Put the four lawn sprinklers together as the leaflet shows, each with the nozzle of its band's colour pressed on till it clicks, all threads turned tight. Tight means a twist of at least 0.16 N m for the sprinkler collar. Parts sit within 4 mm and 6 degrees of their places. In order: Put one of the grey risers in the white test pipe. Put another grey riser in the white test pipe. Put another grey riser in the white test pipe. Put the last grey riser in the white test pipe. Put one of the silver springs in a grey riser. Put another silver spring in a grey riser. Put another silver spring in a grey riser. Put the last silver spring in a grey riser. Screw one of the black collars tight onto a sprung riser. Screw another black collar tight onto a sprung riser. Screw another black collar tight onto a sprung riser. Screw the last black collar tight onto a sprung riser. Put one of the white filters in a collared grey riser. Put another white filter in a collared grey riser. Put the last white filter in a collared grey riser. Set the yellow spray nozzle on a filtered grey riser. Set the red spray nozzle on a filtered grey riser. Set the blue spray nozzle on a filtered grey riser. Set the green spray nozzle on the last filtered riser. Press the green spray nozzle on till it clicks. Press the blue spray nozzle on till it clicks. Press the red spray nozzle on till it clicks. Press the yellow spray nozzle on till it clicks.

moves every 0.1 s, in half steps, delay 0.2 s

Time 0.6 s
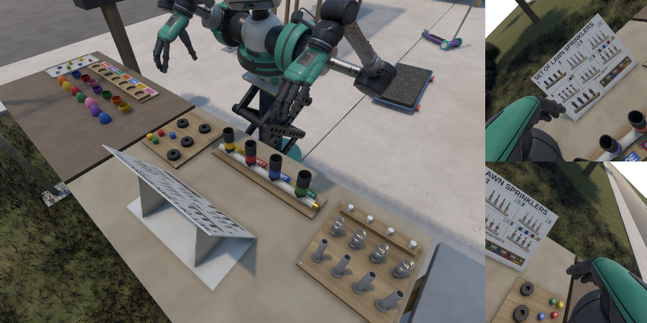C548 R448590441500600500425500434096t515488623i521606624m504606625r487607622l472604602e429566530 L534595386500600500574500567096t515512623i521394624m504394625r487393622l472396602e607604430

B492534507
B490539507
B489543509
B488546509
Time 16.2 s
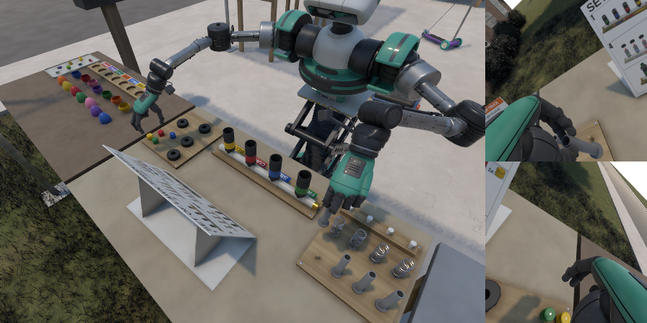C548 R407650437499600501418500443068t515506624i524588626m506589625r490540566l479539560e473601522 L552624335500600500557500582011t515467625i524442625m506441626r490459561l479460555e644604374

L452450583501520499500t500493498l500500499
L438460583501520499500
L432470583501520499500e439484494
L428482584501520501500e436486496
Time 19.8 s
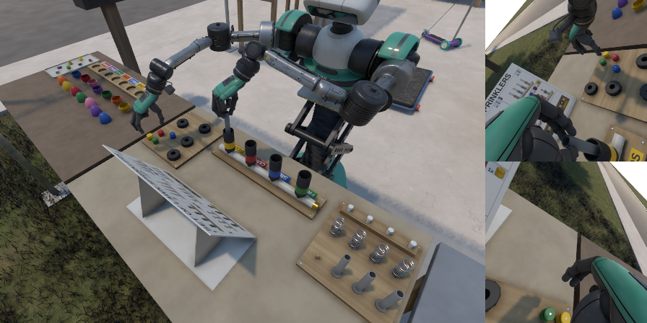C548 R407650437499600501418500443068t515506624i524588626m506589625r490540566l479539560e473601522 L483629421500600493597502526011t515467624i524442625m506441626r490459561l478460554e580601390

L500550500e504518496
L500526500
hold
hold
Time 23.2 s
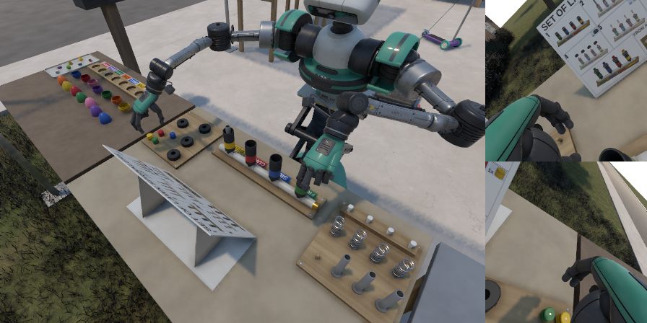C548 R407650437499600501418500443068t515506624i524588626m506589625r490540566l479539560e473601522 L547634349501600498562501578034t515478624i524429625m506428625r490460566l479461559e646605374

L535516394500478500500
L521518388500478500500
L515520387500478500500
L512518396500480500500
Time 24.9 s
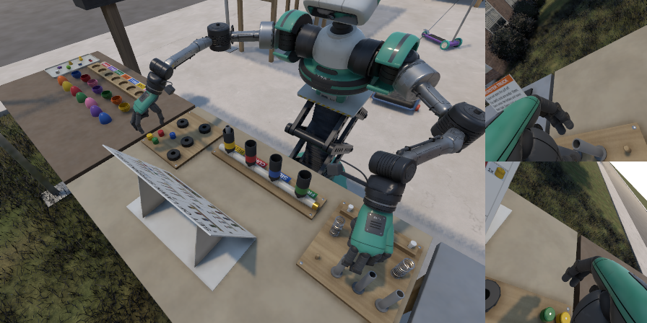C548 R407650437499600501418500443068t515506624i524588626m506589625r490540566l479539560e473601522 L559645306500600500536499593027t515474625i524432626m506432625r490460566l479461559e640608373

L500526500t500496500i500505500m500505500
Lt500496500i500506500m500505500
Lt500496500i500506500m500505500
Lt500495500i500506500m500505500
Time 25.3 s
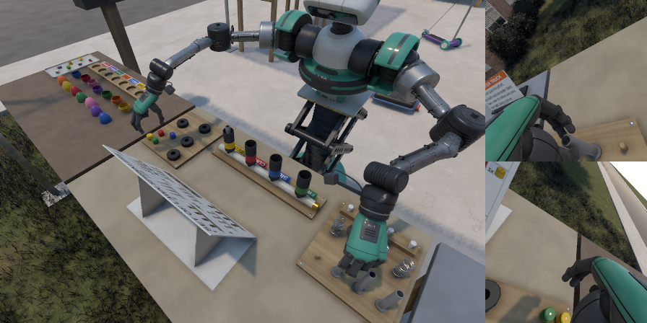C548 R407650437499600501418500443068t515506624i524588626m506589625r490540566l479539560e473601522 L559650306500600500536500593016t515469625i524438626m506438625r490460566l479461559e640610373

Lt500495500i500506500m500505500
Lt500497499i499502499m500501499
L500496500t500494498i499502499m500502499r500500498l500500498
L500480500r500500497
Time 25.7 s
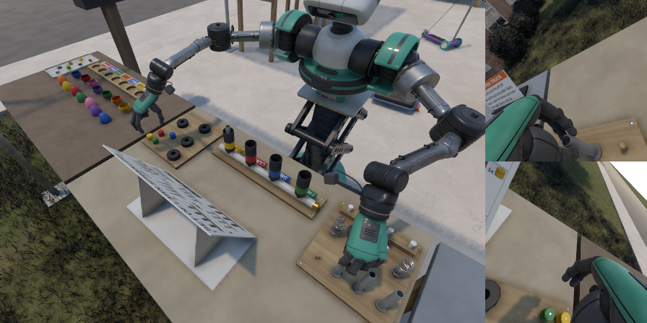C548 R407650437499600501418500443068t515506624i524588626m506589625r490540566l479539560e473601522 L559650306500600500536500593011t515468625i524443626m506441626r490460566l479461559e640610373

L500458500m500502499l501500497
L501440501i499503499r500500497
L500430506r500500497l500499498
L496432534500506500500
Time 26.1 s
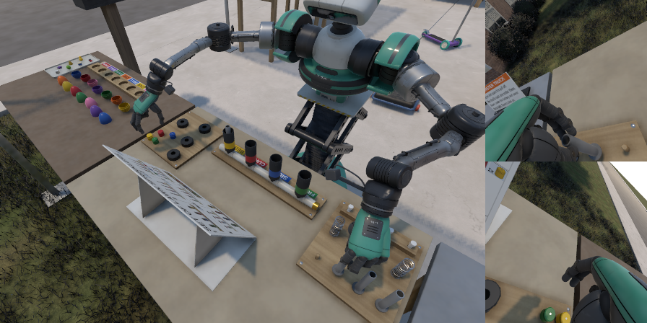C548 R407650437499600501418500443068t515506624i524588626m506589625r490540566l479539560e473601522 L559643306500600500536500593011t515467625i524442626m507440626r490460563l479461557e640608373

L491436563500514500500e521478502
L490446589501518499500r499499499l500499499e528480504
L488450601501520499500e530484505
L488454607501522499500
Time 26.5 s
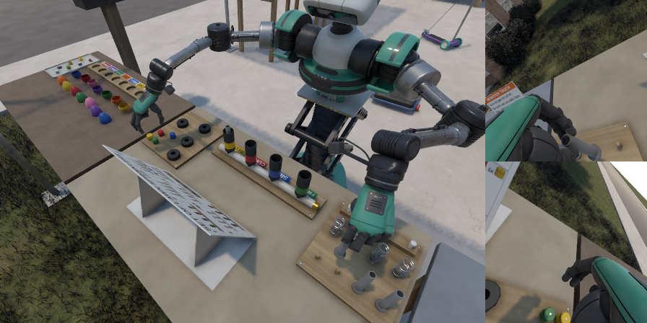C548 R407650437499600501418500443068t515506624i524588626m506589625r490540566l479539560e473601522 L557630316500600500543500590011t515467625i524442626m507440625r490460561l479460555e643603374

L484452606501522501500
L475452602503522500500
L463452598503522500500
L447456593501522499500
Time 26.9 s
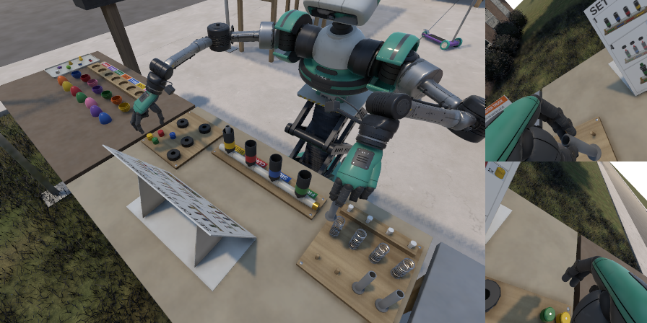C548 R407650437499600501418500443068t515506624i524588626m506589625r490540566l479539560e473601522 L553620338500600500556500583011t515467625i524442626m507440625r490459560l478459555e646601374

L436462590500522500500e448484491
L430472590500524500500e439482494
L429484588503522500500e438488495
L429492591503522500500e435492498
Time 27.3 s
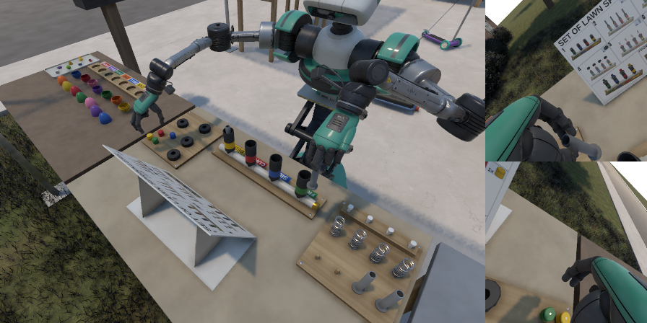C548 R407650437499600502418500443068t515506624i524588626m506589625r490540566l479539560e473601522 L541613356501600500569500573011t515467625i524442626m507440625r490459560l478459555e637598372

L429500591500522500500e432496500
L426500591499522501500e430494505
L427504592501522501500
L429506591501522501500
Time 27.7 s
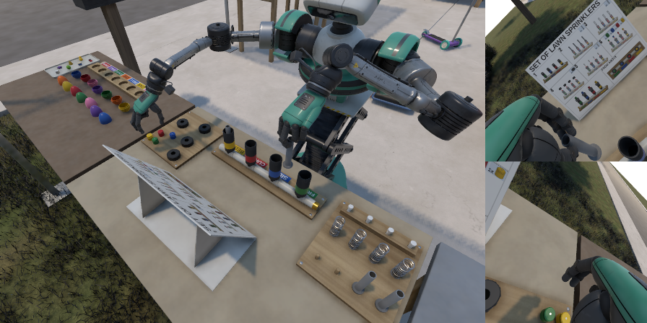C548 R407649437499600501418500443068t515506624i524588626m506589625r490540566l479539560e473601522 L526612375501600500579499561011t515467625i524442626m507440625r490459560l478459555e622597372

L430508590501522501500
L432510585500520500500
L438510580500518500500e431494523
L451508562500514500500e451494518
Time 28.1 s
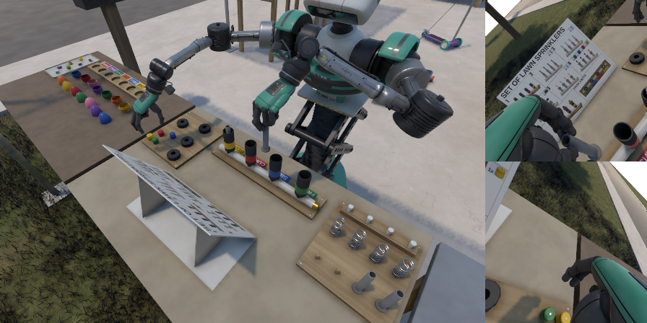C548 R407650437499600501418500443068t515506624i524588626m506589625r490540566l479539560e473601522 L511614393501600501588499548011t515467625i524442626m507440625r490459560l478459555e607597375

L469506540501510501500
L485502519
L497500506
hold
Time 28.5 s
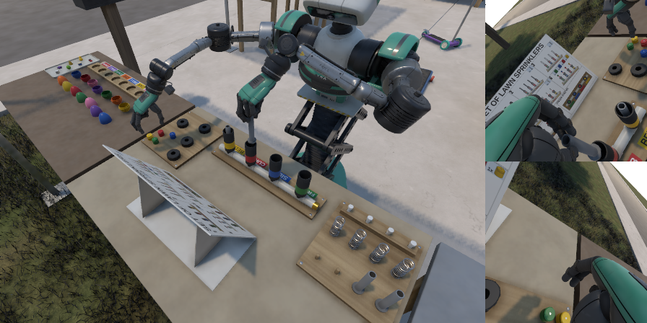C548 R407650437499600501418500443068t515506624i524588626m506589625r490540566l479539560e473601522 L503615402501600501591499541011t515467625i524442626m507440625r490459560l478459555e599596378

hold
L501504501500500503500
L503512500498502504500
L503522500
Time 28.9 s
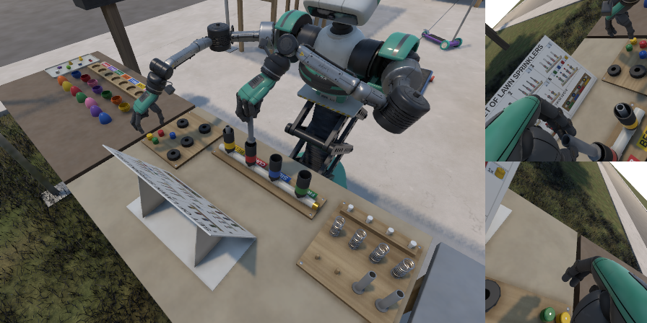C548 R407650437499600501418500443068t515506624i524588626m506589625r490540566l479539560e473601522 L503616403500600501591500541011t515467625i524442626m507440625r490459560l478459555e599596378

L501532499500500503500
L501548501
L501562501
L501574501
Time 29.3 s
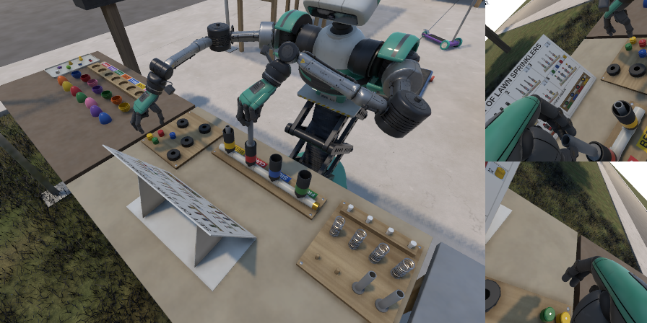C548 R407650437499600501418500443068t515506624i524588626m506589625r490540566l479539560e473601522 L503622403498600501591502541011t515467625i524442626m507440625r490459560l478459555e601600377

L500576500e511530498
L500566500
L500546500500500500500
L501524501
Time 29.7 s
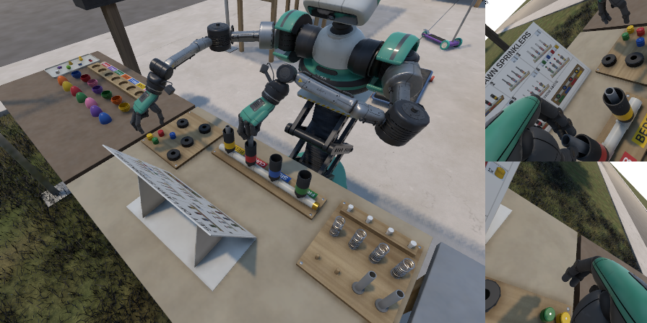C548 R407649437499600501418500443068t515506624i524588626m506589625r490540566l479539560e473601522 L503637403498600501591502541011t515467625i524442626m507440625r490459560l478459555e603607377

hold
hold
hold
hold
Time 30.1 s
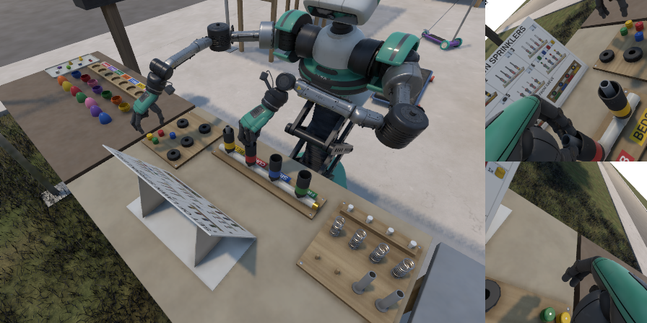C548 R407650437499600501418500443068t515506624i524588626m506589625r490540566l479539560e473601522 L503640403498600501591501541011t515467625i524442626m507440625r490459560l478459555e604608377

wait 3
L501498499t501497499i500501499m500501499
L503496500t500501500i500501500m500501500
Li500499500m500499500
L500494500t500502500i500498500m500498500
L500484500t500502500i500497500m500497500
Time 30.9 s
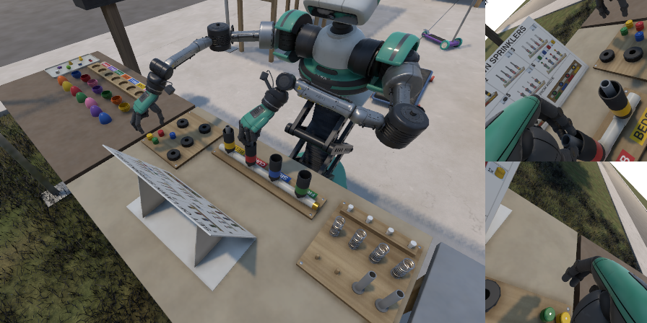C548 R407650437499600501418500443068t515506624i524588626m506589625r490540566l479539560e473601522 L504640403498600501591501541013t515469625i524441626m507440625r490459560l478459555e604608377

L500468500t500503500i500497500m500497500
L500454500t500507500i500490500m500492500r500500502l500500502
L503448497t500508500i500490500m500491500r500501503
L522458474500494500500t500506500
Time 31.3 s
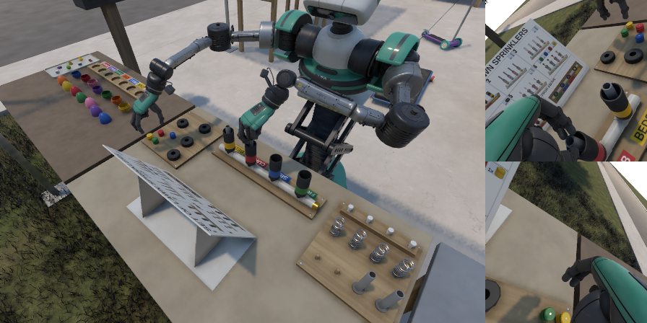C548 R407650437499600501418500443068t515506624i524588626m506589625r490540566l479539560e473601522 L504636403498600501591501541019t515471625i524438626m507437625r490459560l478459555e603606377

L544472445500486500500t500502500r500501503l500500502
L562490423501480499500e569494480
L570500413501478499500r500500502e576496481
L572506411499478499500r500499502l501501501e581500484
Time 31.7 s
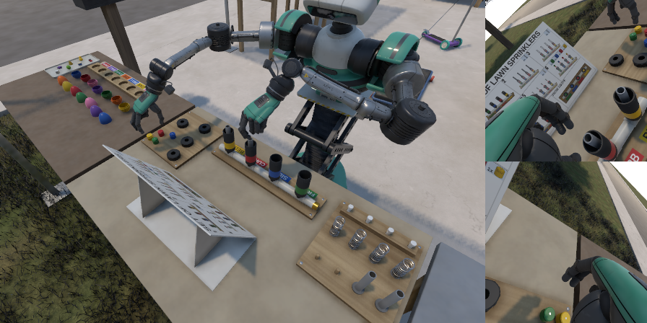C548 R407650437499600501418500443068t515506624i524588626m506589625r490540566l479539560e473601522 L509628395498600500588502547034t515478625i524429626m507429625r490460564l478459557e611604374

L571508412499478499500e578504490
L571506412500478500500
L570506410501478499500l500501501
L571508412500478497500
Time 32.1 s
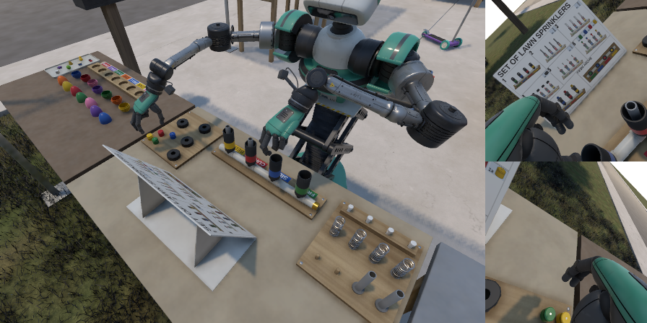C548 R407650437499600501418500443068t515506624i524588626m506589625r490540566l479539560e473600522 L524629377498600500580501560034t515478625i524429626m507428625r490460566l479460559e628604372

L570508410499478499500
L571508412499478499500
L570508410500478500500e559494511
L568508409500478500500
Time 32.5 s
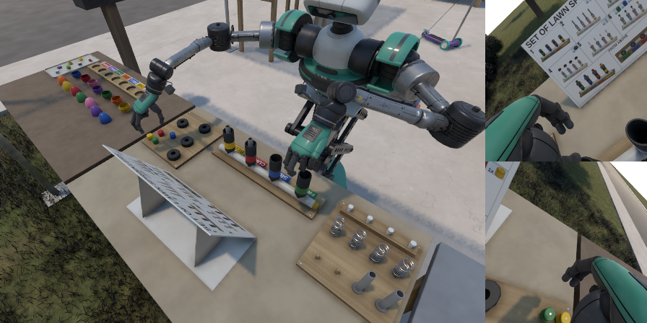C548 R407650437499600501418500443068t515506624i524588626m506589625r490540566l479539560e473601522 L539631359499600500569501572034t515478625i524429626m507428625r490460566l478461559e642605373

L564510407500478500500
L557514403500478497500
L547514398500478497500
L542516395499478499500
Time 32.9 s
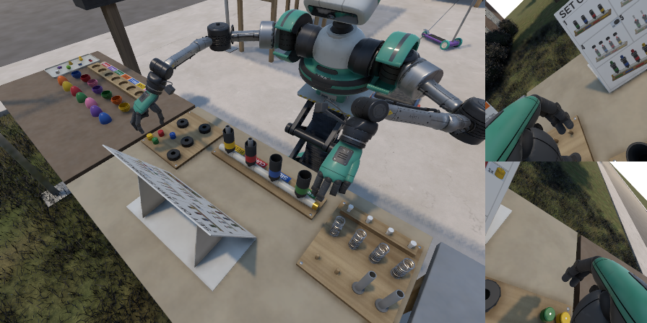C548 R407650437499600501418500443068t515506624i524588626m506589625r490540566l479539560e473600522 L553633340499600501557500582034t515478625i524429626m507428625r490460566l478461560e650605376

L539518395497476500500
L536520395499476499500e485500495
L535520397500478500500e478498494
L533518401499480501500
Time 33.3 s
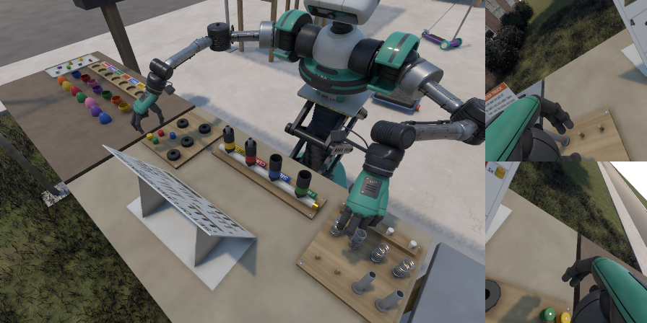C548 R407650437499600501418500443068t515506624i524588626m506589625r490540566l479539560e473601522 L562637318500600501543499590034t515478625i524429626m507428625r490460566l478461560e649605375

L529518413497482500500
L522514439499486499500
L513508461499492499500
L505502482497496500500
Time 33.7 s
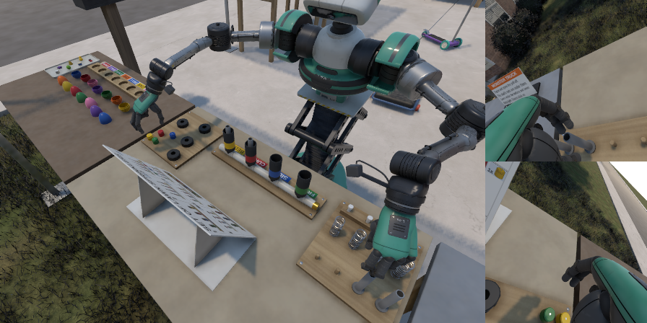C548 R407650437499600501418500443068t515506624i524588626m506589625r490540566l479539560e473601522 L569641299500600501530499595034t515477625i524429626m507428625r490460566l478461560e643606374

hold
hold
hold
hold
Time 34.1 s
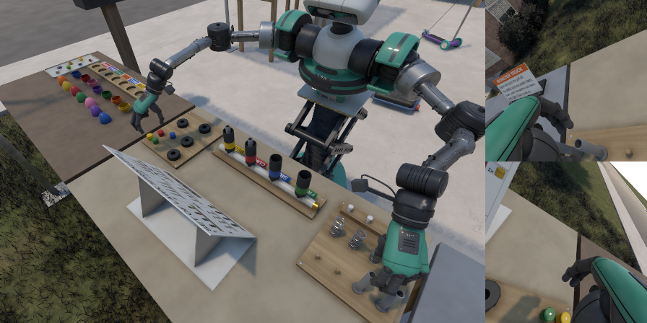C548 R407650437499600501418500443068t515506624i524588626m506589625r490540566l479539560e473601522 L570642296500600500528500596034t515478625i524429626m507428625r490460566l478461560e642606374

L497516500t500494500i500507500m500505500
L497532500
L497542500t500494500i500507500m500506500
L500538500501500501500t500495500i500507500m500506500
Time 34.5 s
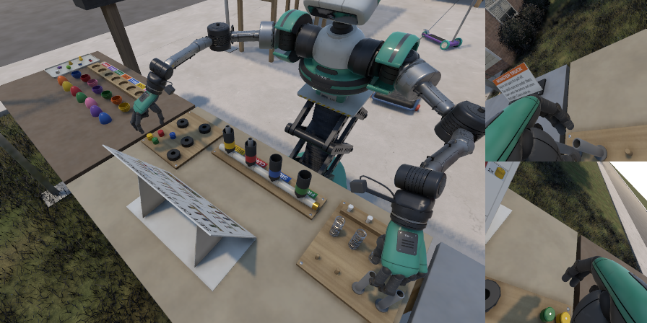C548 R407650437499600501418500443068t515506624i524588626m506589625r490540566l479539560e473601522 L570645296501600500528500596026t515473625i524434626m507432626r490460566l478461560e642607374

L500524500t500495500i500507500m500506500
Lt500495500i500507500m500506500
Lt500495500i500507500m500506500
Lt500499499i500503499m500506499
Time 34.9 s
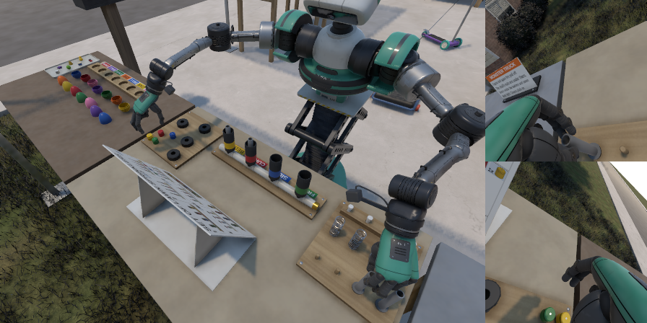C548 R407650437499600501418500443068t515506624i524588626m506589625r490540566l479539560e473601522 L570650295500600501528499596013t515468625i524441626m507439626r490460566l478461560e642609374

Lt500495498i499504498m500502498r500500499
Lt501492497r500500497l501500498
L501496501t501491498
L501478501t501493498r500500497l501500497
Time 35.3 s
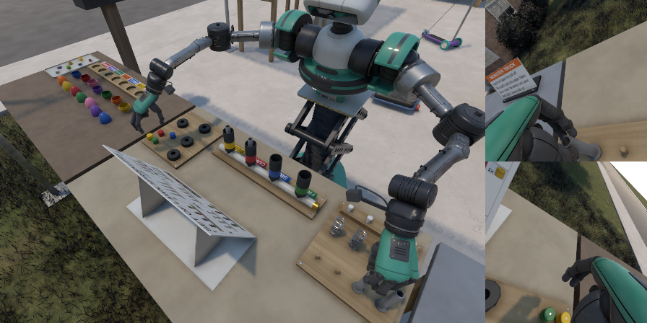C548 R407650437499600501418500443068t515506624i524588626m506589625r490540566l479539560e473601522 L570650296500600501528499596011t515468624i524444626m507440625r490460565l478461559e642609374

L500458500m499503499r500500497
L500440500
L500432506t501495499r500499498l500499498
L490434531500506500500e507474499
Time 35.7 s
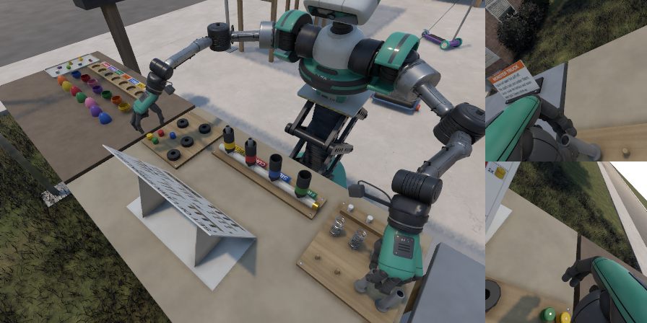C548 R407650437499600501418500443068t515506624i524588626m506589625r490540566l479539560e473601522 L570643296500600501528499596011t515467624i524443626m506440625r490460562l479461556e642607374

L479440560500512500500m500502500
L473450583500516500500t500494499
L468454595501520499500
L467460599501522499500
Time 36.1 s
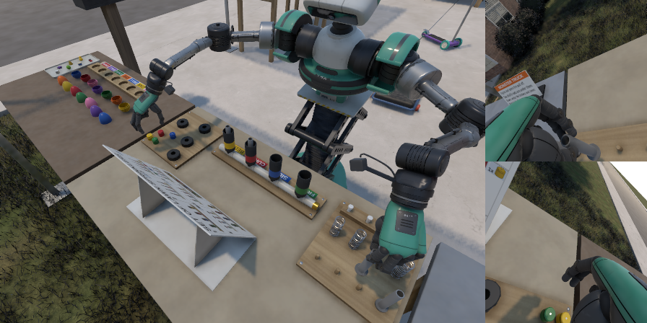C548 R407650437499600501418500443068t515506624i524588626m506589625r490540566l479539560e473601522 L566631306500600500534500594011t515468624i524443626m506440626r490459561l479460555e645603374

L465460601501522499500m500503498
L467460602500520500500t501494498r500500499
L465458601501520501500m500503499
L461458599503520500500e493484498
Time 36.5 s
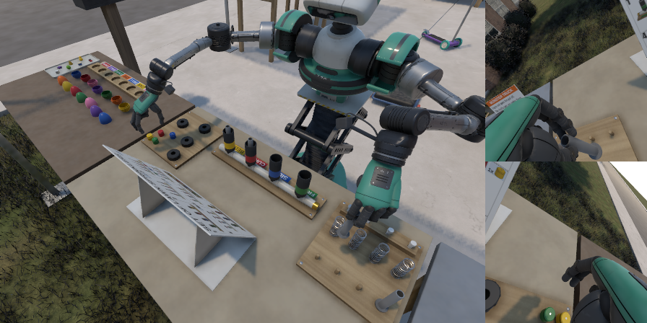C548 R407650437499600501418500443068t515506624i524588626m506589625r490540566l479539560e473601522 L559623326501600500548500588011t515468625i524443626m506440625r490459561l479460555e648602375

L454460597503522500500
L447466596501522499500
L442470593501522499500
L439480593500520500500
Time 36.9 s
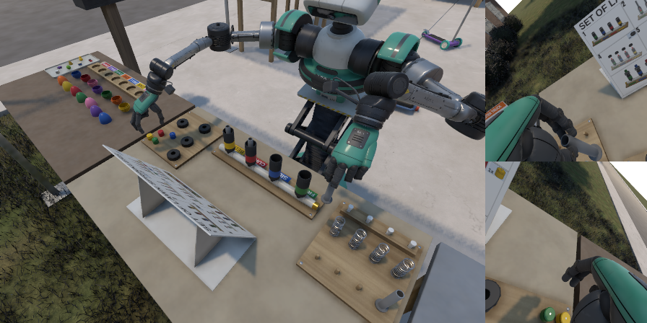C548 R407650437499600501418500443068t515506624i524588626m506589625r490540566l479539560e473601522 L550615346500600501560499580011t515467624i524443626m506440626r490459560l479460555e644599374

L439492593501520501500
L437502594501522501500e448494497
L437506591501520501500e446494498
L440508588500520500500e445498499
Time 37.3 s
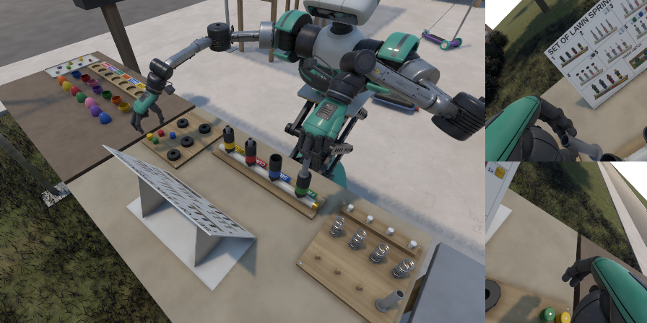C548 R407650437499600501418500443068t515506624i524588626m506589625r490540566l479539560e473601522 L537613365500600501571499570011t515467624i524443626m506440626r490459560l479460555e633598372

L446512580500518500500e445500502
L460510562500514500500
L475508540501508501500
L488506519
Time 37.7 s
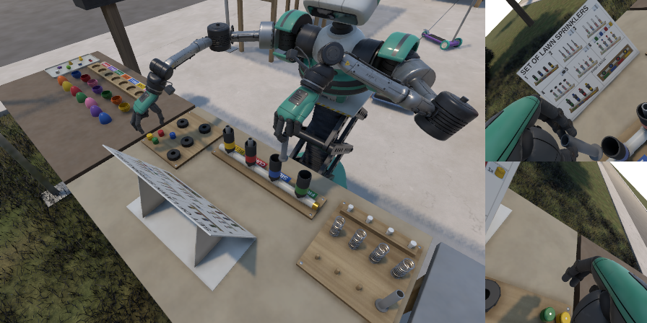C548 R406650437499600501418500443068t515506624i524588626m506589625r490540566l479539560e473600522 L526614381501600500580499561011t515467624i524443626m506440626r490459560l479460554e622597372

L497502506501502501500
hold
hold
L497504506496502501500
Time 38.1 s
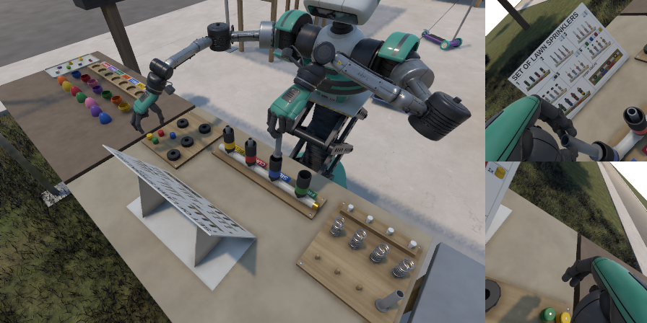C548 R407650437499600501418500443068t515506624i524588626m506589625r490540566l479539560e473601522 L524615384500600501581499559011t515467624i524443626m506440626r490459560l479460555e620598373

L495510510493502501500
L495522510493502501500
L498532504
L500548500
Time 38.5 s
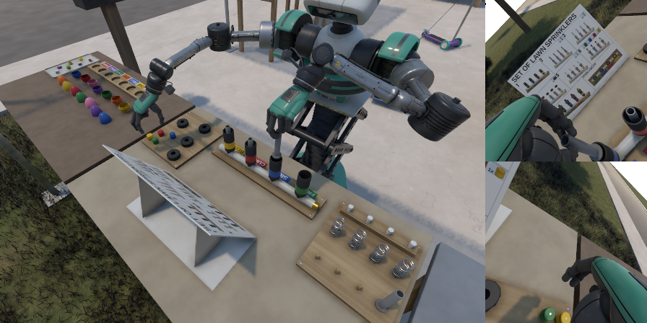C548 R407650437499600501418500443068t515506624i524588626m506589625r490540566l479539560e473601522 L523618385499600497581502558011t515467624i524443626m506440626r490459560l479460555e620599373

L501562499
L501572501
L501576501e511526500
L500564500
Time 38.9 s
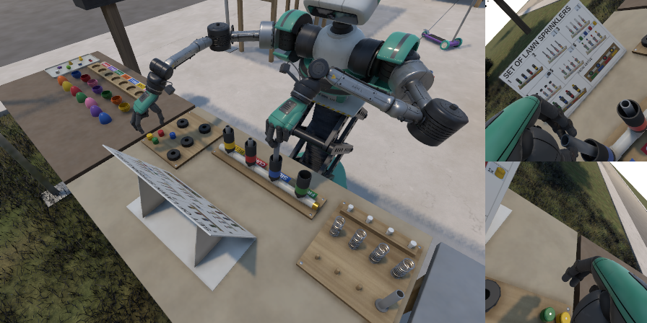C548 R407650437499600501418500443068t515506624i524588626m506589625r490540566l479539560e473601522 L523630385499600497582502558011t515467624i524443626m506440626r490459560l479460554e622604372

L500546500
L500522500
L503508500
hold
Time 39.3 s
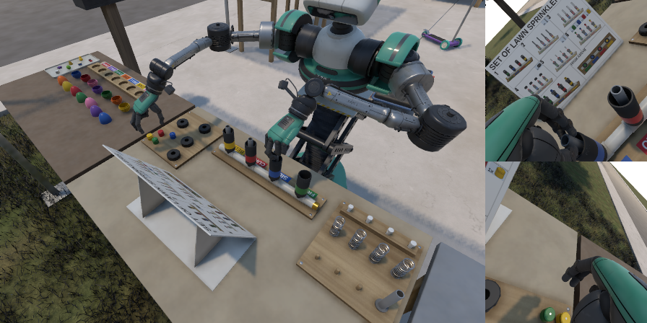C548 R407650437499600501418500443068t515506624i524588626m506589625r490540566l479539560e473601522 L523640385499600497582502558011t515467624i524443626m506440626r490459560l479460555e624608372

hold
Lt501496499
L500496500t500499500i500501500m500501500
Lt500501500i500499500m500499500
L500494500t500501500i500498500m500498500
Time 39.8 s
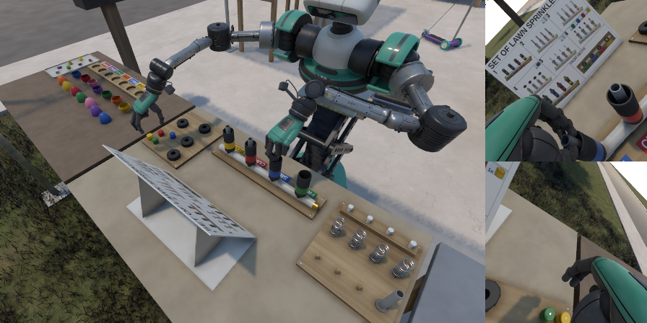C548 R407650437499600501418500443068t515506624i524588626m506589625r490540566l479539560e473601522 L523640385499600497582502558011t515468624i524443626m506440626r490459560l479460555e624608372

L500484500t500502500i500498500m500498500
L500470500t500502500i500497500m500497500
L501456501t500505500i500493500m500495500r500500501l500500501
L503448497500498500500t500509500i500488500m500491500r500500502l500500502
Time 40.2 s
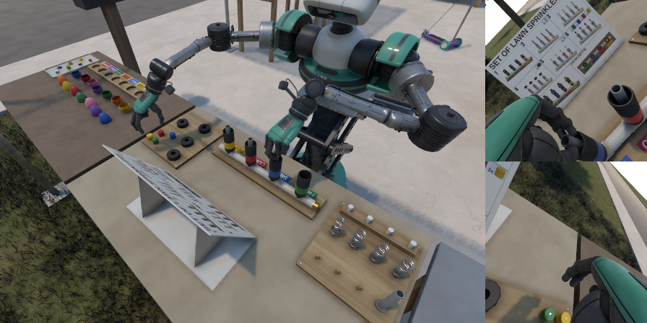C548 R407650437499600501418500443068t515506624i524588626m506589625r490540566l479539560e473601522 L523638385499600497582502558015t515470624i524441626m506438626r490459560l479460555e624607372

L519456471500492500500t500506500r500502503l500500503
L539474442501488499500r500501503l500500502
L555490418501482499500r500501503l500500502e561492498
L563502409500480500500e569494501
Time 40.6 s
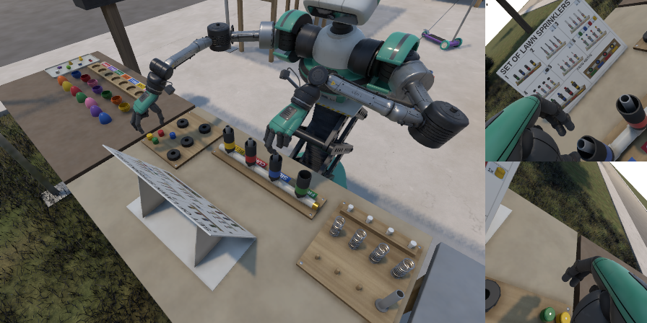C548 R407650437499600501418500443068t515506624i524588626m506589625r490540566l479539560e473601522 L526629381499600497579502561033t514477625i524430626m506429626r490460563l478460557e627604372

L566506406500478500500r500500502
L564508407501478499500t501500500r500499501l501500501
L563506406501478499500r500499501
L563506406500480500500l500501501
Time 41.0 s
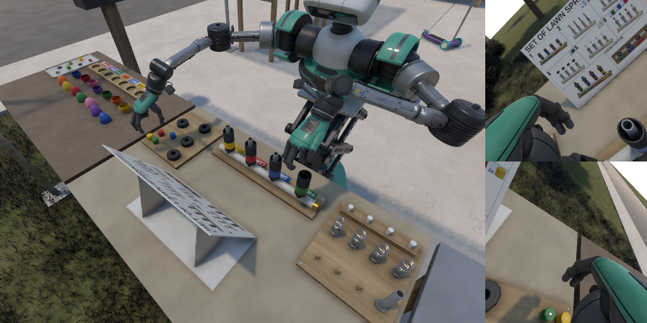C548 R407650437499600501418500443068t515506624i524588626m506589625r490540566l479539560e473601522 L539629363500600498570501571034t514477624i524429626m506429626r490460565l478460558e640603373

L561508405500480500500l500501501
L560510403500478500500
L556512401500478500500e527496508
L552512400500478500500e520494506
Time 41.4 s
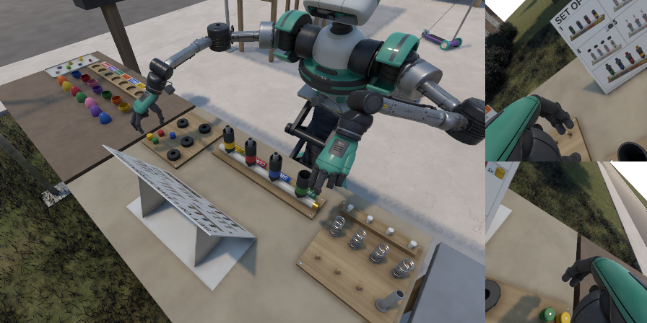C548 R407650437499600501418500443068t515506624i524588626m506589625r490540566l479539560e473601522 L552631343501600499559501581034t515477624i524429626m506429626r490460566l478461560e649604375

L550512398500478500500
L550518398500478500500
L549518400500480500500
L549518400500480500500
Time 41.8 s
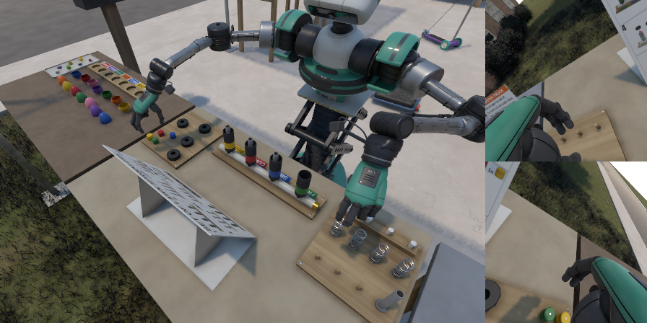C548 R407650437499600501418500443068t515506624i524588626m506589625r490540566l479539560e473600522 L563634322501600500545500589034t515477624i524429626m506429626r490460566l479461560e652604376

L549518400500478500500
L547520401500478500500
L543520408500480500500
L537520419499482501500e468498492
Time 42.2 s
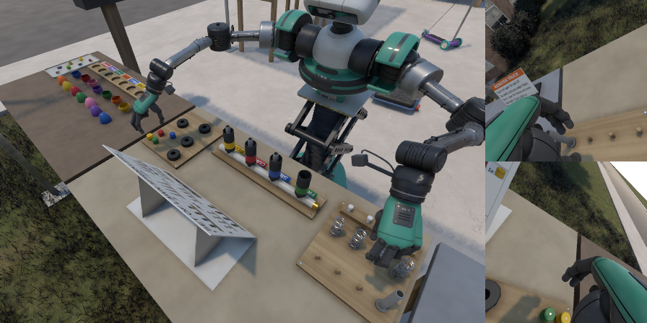C548 R407650437499600501418500443068t515506624i524588626m506589625r490540566l479539560e473600522 L573638302501600501531499595034t515477624i524429626m506429626r490460566l479461560e648605375

L528514442497486500500
L518508464497492500500
L506502483
hold
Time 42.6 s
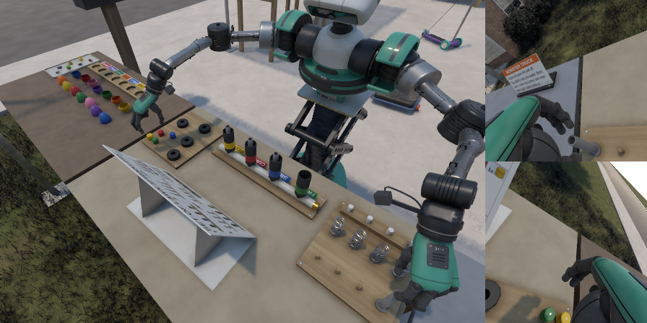C548 R407650437499600501418500443068t515506624i524588626m506589625r490540566l479539560e473601522 L581642287501600502520498598034t515477624i524429626m506429626r490460566l479461560e642605373

hold
L499498501
hold
hold
